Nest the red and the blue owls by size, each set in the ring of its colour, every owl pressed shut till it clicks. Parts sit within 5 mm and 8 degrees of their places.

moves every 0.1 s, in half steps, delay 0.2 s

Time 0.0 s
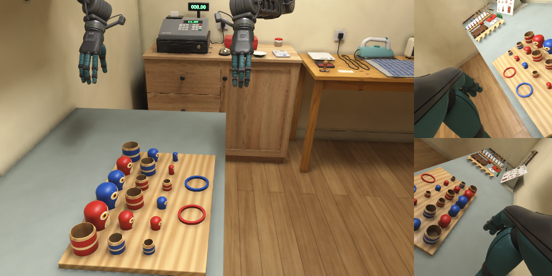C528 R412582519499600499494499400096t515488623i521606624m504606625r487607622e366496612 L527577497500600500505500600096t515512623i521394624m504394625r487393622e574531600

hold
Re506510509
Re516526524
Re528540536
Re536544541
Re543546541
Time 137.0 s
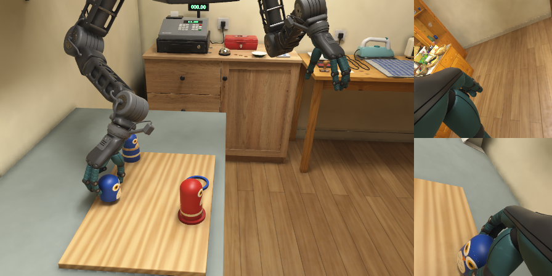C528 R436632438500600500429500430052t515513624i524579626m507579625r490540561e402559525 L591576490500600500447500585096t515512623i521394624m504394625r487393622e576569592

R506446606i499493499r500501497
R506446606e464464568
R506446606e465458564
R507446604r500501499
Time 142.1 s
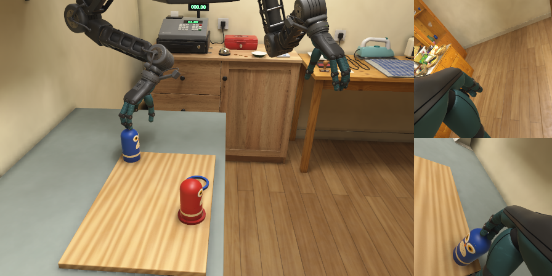C528 R448616500498600498429497430071t515504625i523589626m506591626r490541566e391544564 L591577490500600500447500585096t515512623i521394624m504394625r487393622e576570592

R472508471i500502500m500500498
R470524469m500501498
R473540473
R482546481
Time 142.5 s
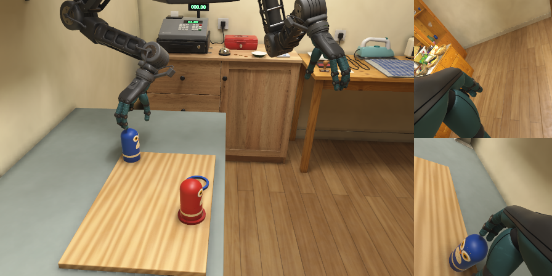C528 R444615496500600500429500430070t515504625i524589626m506589626r490541566e388541562 L591576490500600500447500585096t515512623i521394624m504394625r487393622e576570592

R490544491
R495536497
R498522500
hold
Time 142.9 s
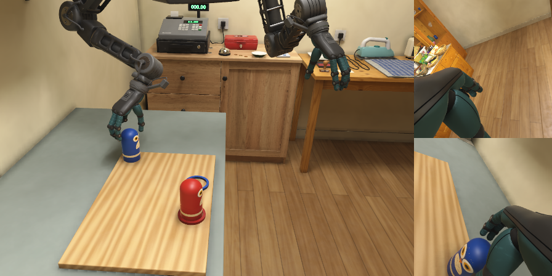C528 R440623492500600500429500430071t515504625i523590626m506590625r490541566e389543560 L591576490500600500447500585096t515512623i521394624m504394625r487393622e576569592

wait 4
R502500500
hold
hold
hold
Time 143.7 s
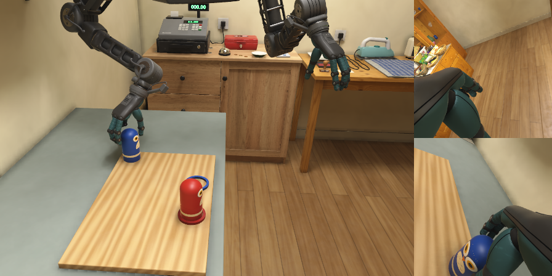C528 R440626492500600500429500430071t515504625i523590626m506590625r490541566e389544560 L591576490500600500447500585096t515512623i521394624m504394625r487393622e576569592

Rt500504500i500496500m500495500
hold
Rt500504500i500496500m500495500
Rt500504500i500496500m500495500
Ri500496500m500495500
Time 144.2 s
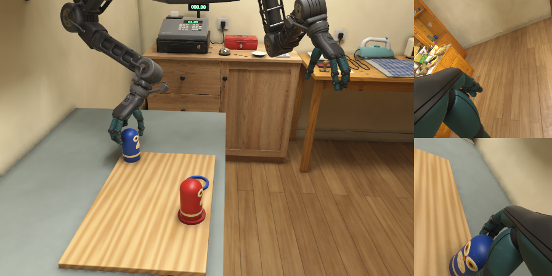C528 R440626492500600500429500430065t515507625i523587626m506586625r490541566e389544560 L591576490500600500447500585096t515512623i521394624m504394625r487393622e576569592

Rt500503500i500496500m500495500
Rt500504500i500496500m500495500
Rt500504500i500496500m501500500
Rt500499500i500495500
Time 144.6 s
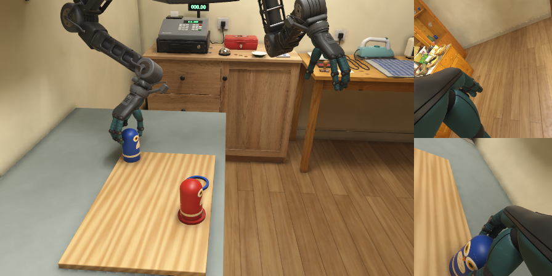C528 R440626492500600500429500430056t515510625i523582626m506581625r490541566e389544560 L591576490500600500447500585096t515512623i521394624m504394625r487393622e576569592

Rt500502500i500499500m500498500
Rt500508499i500497499m500495499r500500499
Rt501515498i500495499m500493498r500500497
R500496502t501515498i499494499m500492498
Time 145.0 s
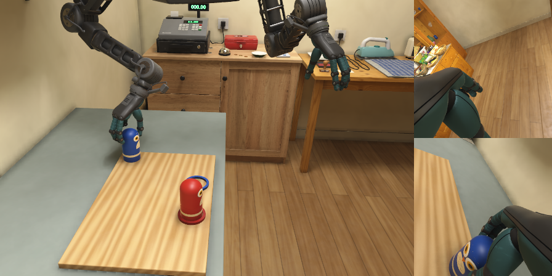C528 R440626492500600500429500430054t515511625i524580626m506580626r490541566e389544560 L591576490500600500447500585096t515512623i521394624m504394625r487393622e576569592

R500470500t501515498i499492499m500491498r500500497e486488497
R502440498r500500497e482482496
R517424488e492494492
R536428476r500500497e512518484
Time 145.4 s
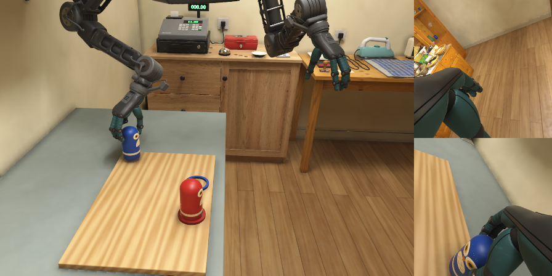C528 R440622492500600500429500430052t515513624i524579625m507579625r490541562e389543560 L591576490500600500447500585096t515512623i521394624m504394625r487393622e576570592

R568452456e541558466
R589478442r500501497e569584450
R601504435e586594440
R601516435e592582437
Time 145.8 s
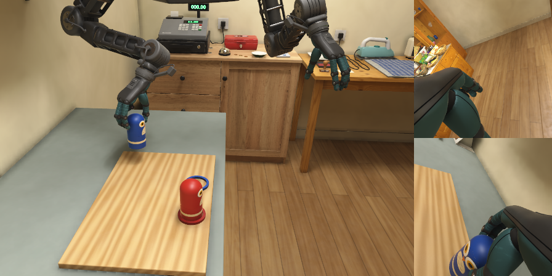C528 R449610486500600500429500430052t516513624i524579625m507579625r490541559e390546556 L590577490500600500447500585096t515512623i521394624m504394625r487393622e576569592

R599522436500498498500r500501499e596570438
R599524436e598558440
R599526436e598548438
R598524438500500500500e600536439
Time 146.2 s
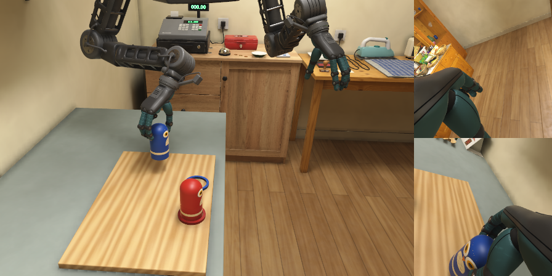C528 R469614473500600500429500430051t516513624i524579625m507579625r490542557e409563544 L591576490500600500447500585096t515512623i521394624m504394625r487393622e576569592

R596524440e597526442
R591524443e590518447
R570524456
R544522471
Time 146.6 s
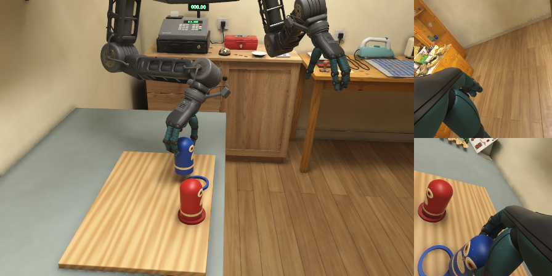C528 R488619461499600500429500430051t516513624i524579625m507579625r490542556e429571532 L591576490500600500447500585096t515512623i521394624m504394625r487393622e576569592

R517514488
R505506497
hold
hold
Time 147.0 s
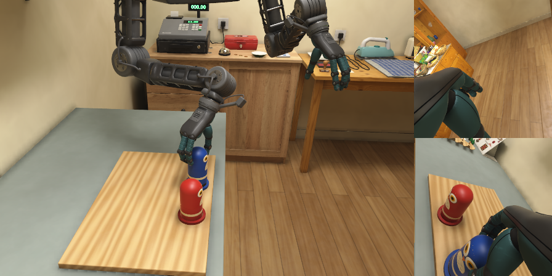C528 R497622456500600500429500430051t516512624i524579625m507579625r490542556e439572526 L591576490500600500447500585096t515512623i521394624m504394625r487393622e576570592

hold
R496502499
R494506499
R494512501
R498516502
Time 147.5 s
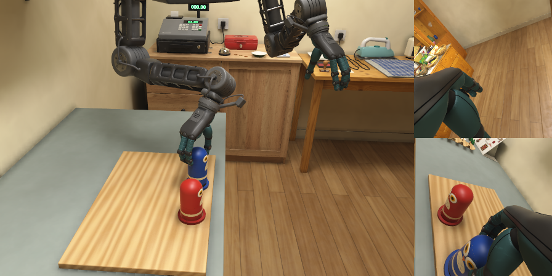C528 R496623456500600500429500430051t516512624i524579625m507579625r490542556e439572526 L591576490500600500447500585096t515512623i521394624m504394625r487393622e576570592

R500516500
R502510500
hold
R500500500
